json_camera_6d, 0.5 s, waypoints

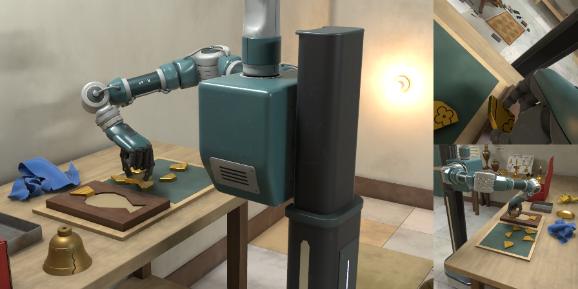R -201 78 1461, 1 96 28, 92 10 -38, 20, tips 15 23 124, 15 70 125, 6 45 63, -10 42 56, -22 41 51. Base. Camera 571, -1 -96 -29
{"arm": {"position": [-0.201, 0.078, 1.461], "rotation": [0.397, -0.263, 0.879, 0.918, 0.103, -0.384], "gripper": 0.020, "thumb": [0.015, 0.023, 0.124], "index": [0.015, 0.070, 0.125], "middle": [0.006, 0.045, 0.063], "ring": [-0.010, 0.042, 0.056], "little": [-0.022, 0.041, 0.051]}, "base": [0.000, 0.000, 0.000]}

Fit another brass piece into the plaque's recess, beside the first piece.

{"arm": {"position": [-0.283, 0.091, 1.427], "rotation": [-0.350, -0.267, 0.898, 0.937, -0.106, 0.334], "gripper": 0.004, "thumb": [0.016, 0.034, 0.122], "index": [0.016, 0.059, 0.123], "middle": [0.006, 0.044, 0.063], "ring": [-0.010, 0.042, 0.056], "little": [-0.021, 0.041, 0.051]}, "base": [-0.001, 0.000, 0.000]}
